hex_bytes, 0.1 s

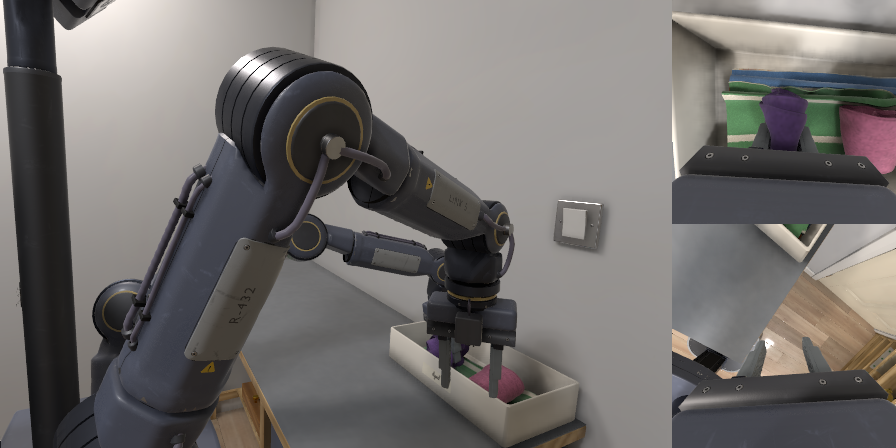R 199 289 504, 7 100 4, 91 -5 -40, 52. L 287 422 859, 22 97 11, 44 0 -90, 28. Base. Camera 1231, 1 14 99, 100 -4 0

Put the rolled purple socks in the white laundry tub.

80080080080080080086F7FB7FA8137FC7F57F1C0F800800800
